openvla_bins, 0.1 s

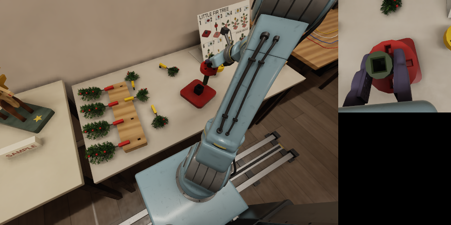R 200 -251 713, -50 -14 85, 75 -55 36, 27. Base. Camera 698, 0 -55 -83

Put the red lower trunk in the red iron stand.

124 128 129 128 127 126 0 128 128 128
